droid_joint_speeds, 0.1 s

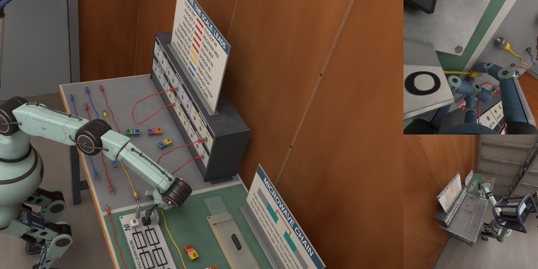R joints 49 63 36 28 103 -143, 432 -379 9, -3 58 -82, -2 82 58, 30, tips 0 28 103, 19 10 147, -17 9 145. Torso joints 218. Base. Camera -18 -1400 1418, 36 64 -68, 92 -36 16

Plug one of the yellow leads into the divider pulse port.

[0.00, 0.00, 0.00, 0.00, 0.00, 0.00, 0.79, 0.000, 0.000, 0.000, 0.000, 0.000, 0.000, -0.006, -0.023, 0.018, 0.000, 0.000, 0.000, 0.00]
